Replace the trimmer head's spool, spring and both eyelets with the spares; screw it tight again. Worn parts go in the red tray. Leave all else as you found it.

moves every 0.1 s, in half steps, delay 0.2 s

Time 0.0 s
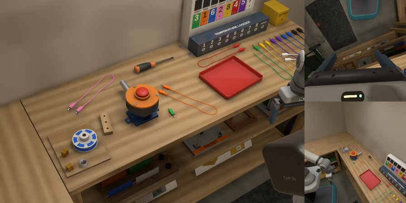C545 R617719449500600499402500478110e603620367

hold
B503500502
B509500507
B518500516
B526501527
B534501536
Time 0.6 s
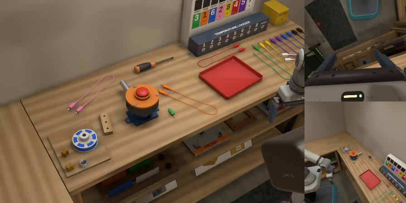C545 R615719452500600500403500478110e602620370

R499500502 B541501544
R497500501 B547502551
B551503557
B552503560
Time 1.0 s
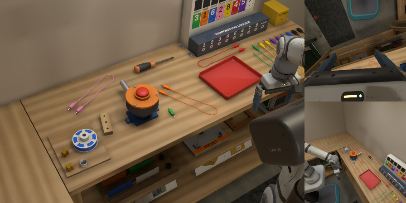C545 R602719469500600499405500470110e595620386

B552504561
B550505559
B546506554
B540506545
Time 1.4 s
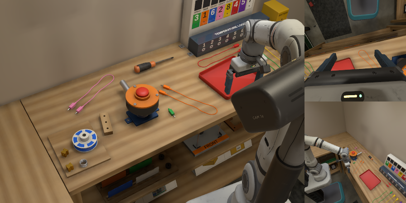C545 R579719489500600499410500457110e584620406

B534508534
B526508519
B517509506
R506498499 B508509496
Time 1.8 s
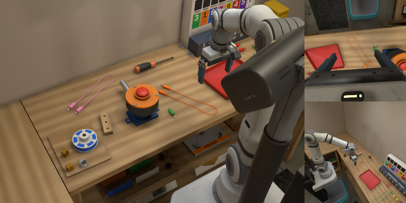C545 R560719501500600499416500446110e575620419

R504498498
hold
hold
hold
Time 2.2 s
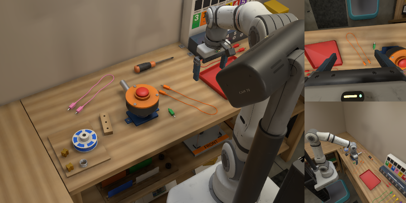C545 R559719503500600499416500446110e574620421

hold
R488504511499492497460 B500500500
R473508523498482492460
R447514544495466482460
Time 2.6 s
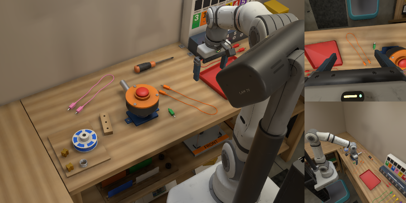C545 R559719503501600499417500445110e574620422

R427518560494454477460
R415522571493446474460
R411524576494442472464
R409524576494440472500
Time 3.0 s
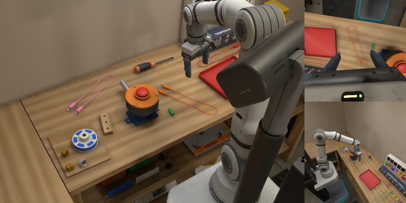C545 R542723517520598498443510418072e565624439

R408522578494440472500
R409522579494442472500
R409522579494442472500
R409522579494442472500
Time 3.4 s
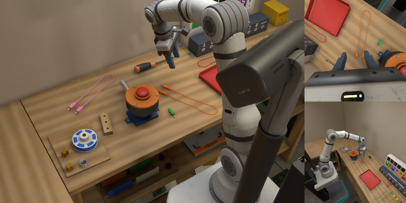C545 R525727531537593505480513403050e548635457

R408520581494440472500
R410520582494440472500
R411524580497442472500
R424534567500452471500
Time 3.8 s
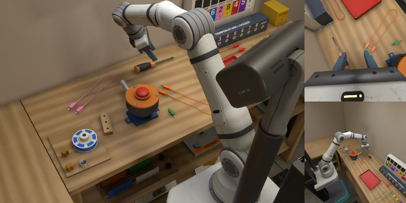C545 R503733551551583522530506405050e531651469

R443546553503464471500
R471560533510478471500
R492568516514490471500
R502556504513496480500
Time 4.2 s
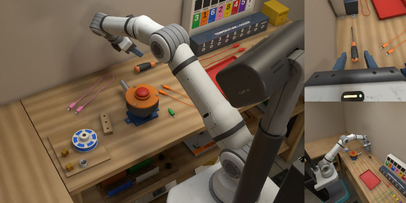C545 R493742560560572535551500414050e517669475

R503538502509498487500
R504516501504500493500
hold
hold
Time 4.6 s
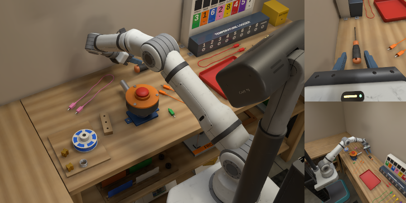C545 R493750561567562541552500415050e513676476

hold
R500500500
R500502500
R503508502
R508516503
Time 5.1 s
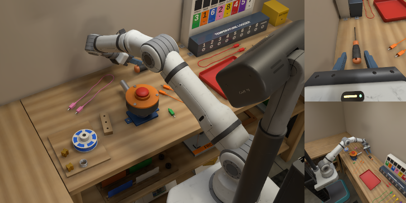C545 R493751561567562541552500415050e513676476

R511526505
R514534507
R516538508
R516538506
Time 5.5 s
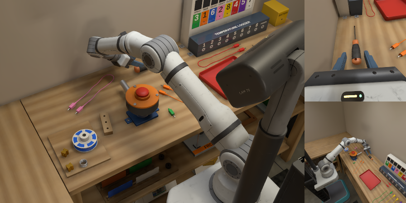C545 R496757562567562541552500415050e513678478

R511534502
R506526502
R502518501
R500512500
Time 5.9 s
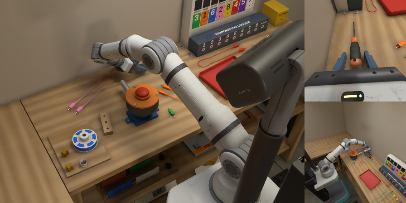C545 R498763563567562541552500415050e513681480

hold
hold
R500498500500500500460
R500500500500500500460
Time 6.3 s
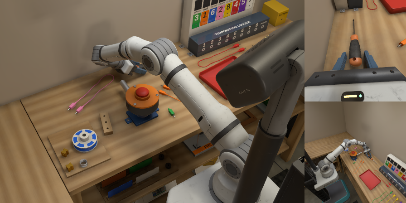C545 R498765563567562541552500415050e513682480

R500500500500500500460
R500500500500500500460
hold
hold
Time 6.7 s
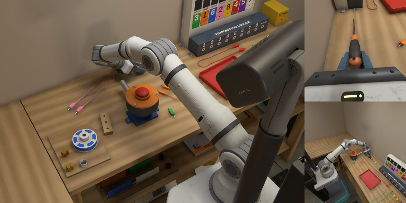C545 R498765563567562541552500415033e513682480

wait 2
R508478498495500511504
R517454497487500523500
R527426496480502534500
R529412495474500543500
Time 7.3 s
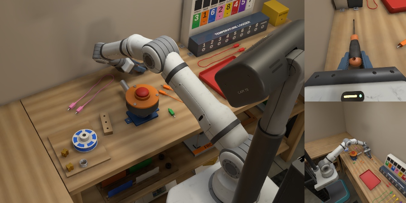C545 R499760563562569538552500415032e517675479

R531406497471500548500
R534406496470500549500
R534414496469500551500
R535424494467500553500
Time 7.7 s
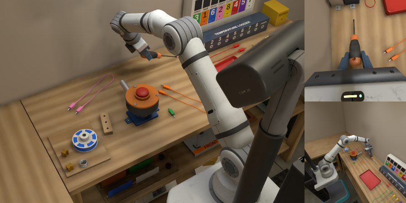C545 R506742562534591521552500415033e533657476

R535434494467500553500
R535444494467500553500
R535458494467500553500
R535470494465500553500
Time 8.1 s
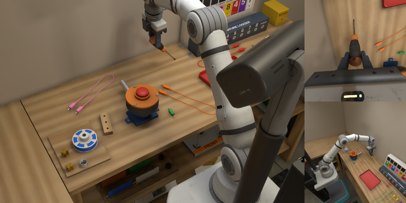C545 R513727560496600498552501415033e549649477

R535482494465500553500
R537494495467500553500
R538504497469500551500
R540512500472500546500
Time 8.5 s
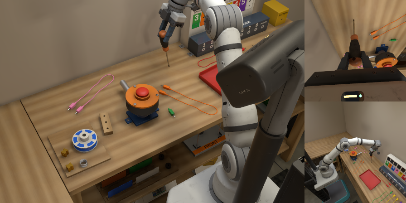C545 R520723559459587475552500415033e562653485

R546518514481500528500
R552518523491500513500
R552514527500500500500
R549516528506502487500
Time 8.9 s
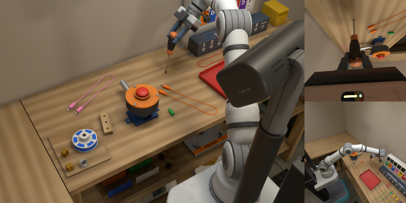C545 R530725562440571463552500415033e571662493

R533514522517500471500
R517506511525500459500
R507500504524500461500
R505498503520500470500
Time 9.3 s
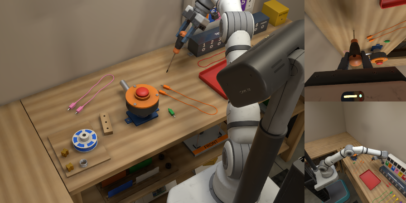C545 R537728566456586473552500415032e571661492

R505502503511500483500
hold
hold
R500502500498500499504
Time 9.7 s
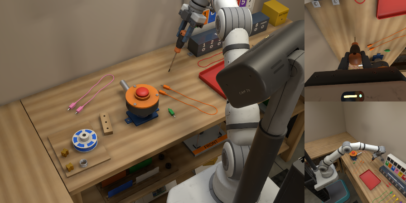C545 R538728567465591479552501415031e568656489

hold
hold
R492500494506500492507
R483500489509500482500
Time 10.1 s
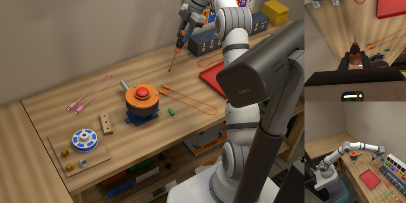C545 R538728567465591479552500415031e568657489

R473500482516500472500
R467502481518500469500
R464506478518498466500
R463512480517498468507
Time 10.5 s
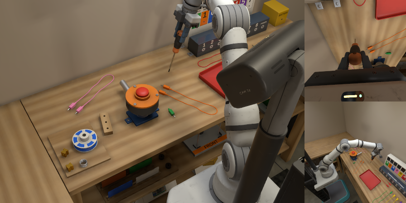C545 R533727564481598489552501414032e562650482

R472522484514500476500
R482530491508500484500
R491532496503500492500
R497530498
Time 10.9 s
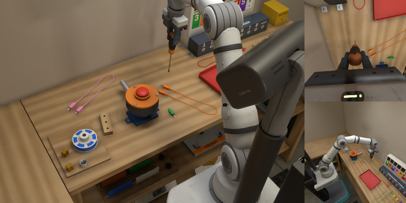C545 R528728561499600500552500415032e556646476

hold
R500516500500500500500
hold
hold
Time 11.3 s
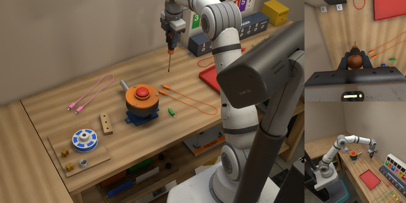C545 R528730561500600501552501415032e555646476

R500506500498500499490
R500496500498502499500
R498478496499514502500
R494458491499532502500
R489442481500564500500
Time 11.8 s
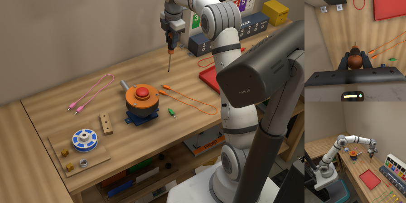C545 R527730561501600500551500414031e555645475

R483436475500592500500
R481432471502608501500
R482430469502612501500
R482432469499612502500
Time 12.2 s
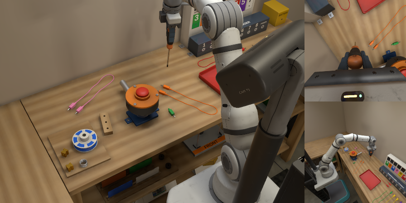C545 R525717556501600500501500400031e555641469

R480434468499612502500
R473442458499612502500
R464454442500612500500
R452468425500614500500
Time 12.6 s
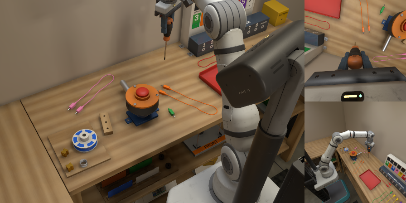C545 R521703550500600500427500432031e555636462

R440480413502614501500
R436486405501612503500
R436486405499612502500
R438486406499614502500
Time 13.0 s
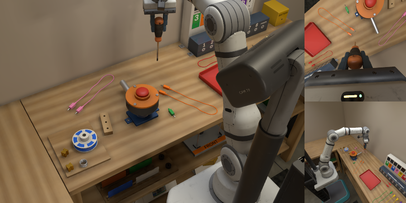C545 R510697533501600501400501507031e554630450

R440488410499614502500
R448496420499614502500
R457506435499612502500
R468518455501602503500
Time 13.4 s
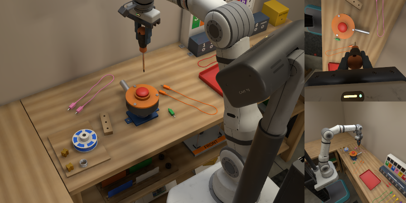C545 R497695513501600500438500578031e553626440

R478522468500586500500
R488520482500554500500
R494514494500522500500
R501508498
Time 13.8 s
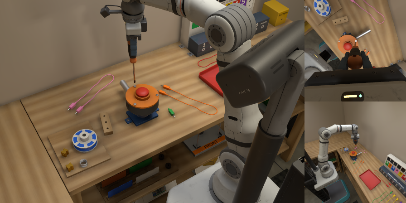C545 R491698504501600500502500600031e552626437

hold
hold
hold
R505502511
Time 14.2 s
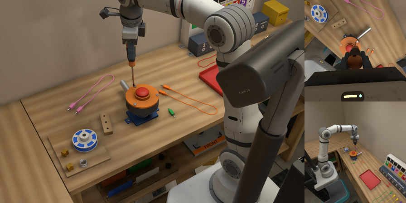C545 R490700504501600500506500600031e552626437

R508508517499502502500
R507508514
R503508507
R500508500
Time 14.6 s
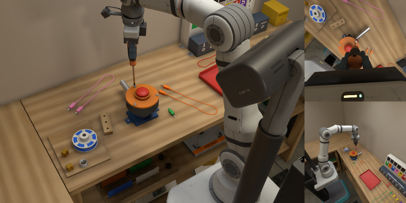C545 R492701506500600499507501600031e552626438

R499512497503492499500
R499508497502456501500
R499506497500414500500
R498506499498390499500
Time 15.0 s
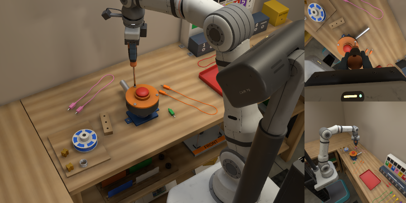C545 R492703506500600501494499600031e552626438

R499506497498384499500
R502506497500382500500
R502504497500380500500
R503504499500380500500
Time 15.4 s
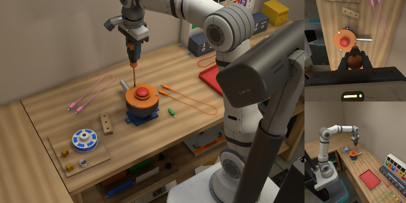C545 R492703506500600500423500564031e552626438

R503504499500380500500
R503504499500380500500
R502504501500380500500
R501504503500382500500
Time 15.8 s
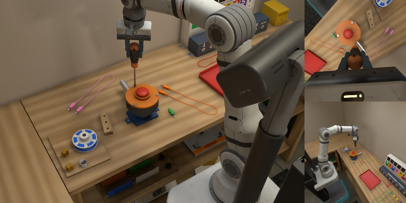C545 R493703505500600500402500482031e553626437

R501504503500382500500
R501504503500380500500
R501504503500380500500
R501504503500380500500
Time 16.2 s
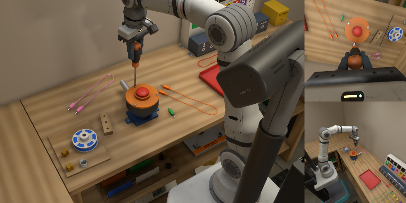C545 R493703506500600500450500413031e553626438

R501504503500380500500
R498504503500380500500
R498504503500382500500
R496504502500382500500
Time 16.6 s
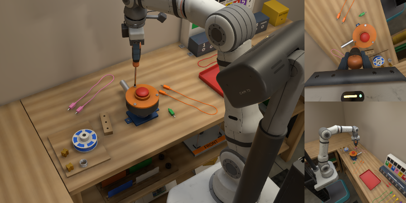C545 R493703507500600500535500406031e553626438

R496504502500380500500
R496504502500384500500
R497504501500396500500
R497504501500434500500
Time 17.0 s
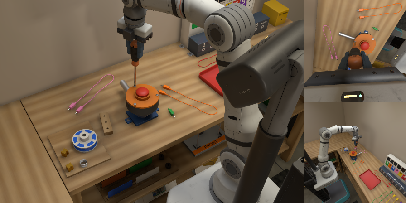C545 R493703507500600500594500465031e552626438

R497504501500474500500
hold
R500504500
R500502500
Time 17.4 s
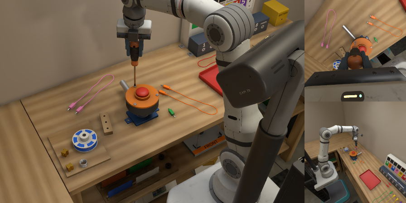C545 R492703507500600500600500493031e552626438

R500498500
R502492501499508502500
R503490499499544502500
R503490499500584500500
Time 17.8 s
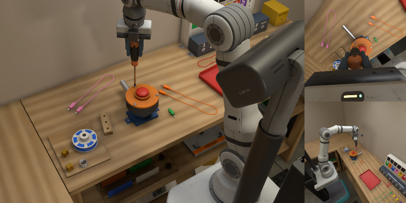C545 R493702507500600500600500491031e552626438

R503496499500608500500
R502498497500616500500
R503498495499618502500
R502498497499618502500
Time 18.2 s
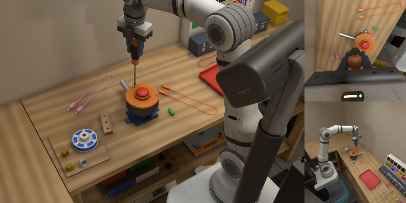C545 R493701507500600500569500428031e553626438

R501500498500618500500
R499500497500618500500
R499500494500618500500
R499498494499618502500
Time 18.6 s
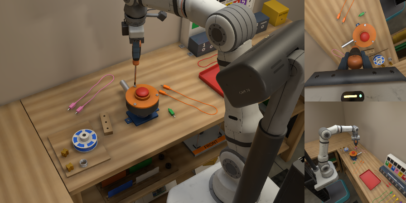C545 R493701506500600500490500401031e553626437

R498498496499618502500
R497500498499618502500
R497500498500618500500
R496500499500618500500
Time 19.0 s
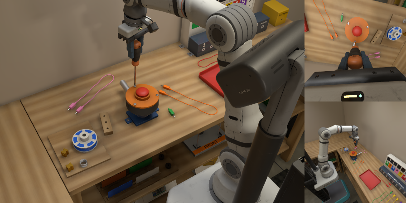C545 R493701506500600500418500443031e553626437

R497498501499620502500
R497498501499620502500
R497498501500618500500
R496500502500618500500
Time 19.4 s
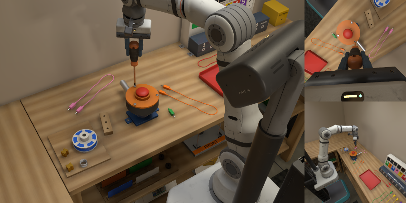C545 R492701506500600500404500527031e553626437

R498500503502618501500
R501500503501618503500
R499502502499614502500
R499504502500604500500
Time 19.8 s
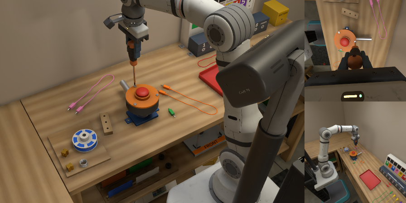C545 R492701506500600500458500591031e552626438

R499510502500566500500
R500512500500518500500
R501508498500460500500
R501504498500414500500
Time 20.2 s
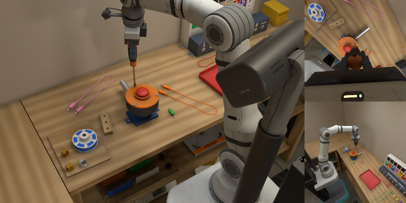C545 R492703506500600500505500600031e552626438

R499504497500390500500
R501504498500382500500
R501504498501380498500
R501504498500378500500
